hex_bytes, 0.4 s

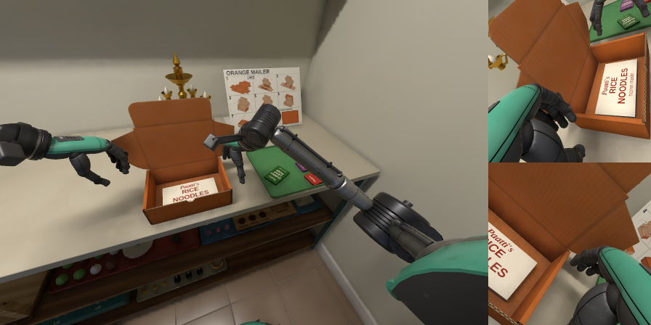R -15 356 386, 0 100 0, -46 0 89, 96, tips 15 -12 123, 21 106 124, 4 106 125, -13 107 121, -28 104 102. L -315 325 307, 15 99 4, -54 11 -83, 31, tips 15 -24 124, 21 -70 125, 4 -70 125, -12 -71 122, -28 -73 109. Base. Head -19 33. Camera 1287, 3 66 75, 100 -5 0

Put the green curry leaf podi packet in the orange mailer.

58D77B81F81080B739000800800800800800800800800800800800800800800800800800800800800800AD4800800800800800800800800800800800800800800800800800800800800
